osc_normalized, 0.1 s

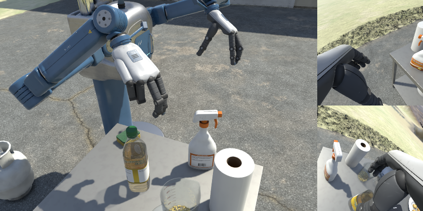R 559 -641 329, 1 0 -100, 89 -45 1, 100, tips 22 6 177, 33 128 178, 9 126 178, -14 57 94, -30 55 85. L 661 -191 316, -10 -34 -94, -99 11 7, 136, tips 21 14 176, 30 -147 177, 6 -147 178, -18 -148 173, -40 -146 147. Camera 907 -1208 781, -39 72 -58, 89 44 -5

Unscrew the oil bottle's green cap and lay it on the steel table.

[-0.001, -0.022, -0.001, 0.003, 0.000, -0.110, -0.19, 0.000, 0.021, 0.000, 0.006, -0.018, -0.001, 0.000, -0.022, 0.000, 0.000, 0.000, 0.000, 0.000, 0.000, 0.000, -0.020, -0.055, -0.042, -0.081, 0.010, -0.024, -1.00, 0.000, 0.000, 0.000, 0.000, 0.000, 0.000, 0.000, 0.000, 0.000, 0.000, 0.000, 0.000, 0.000, 0.000, 0.000]
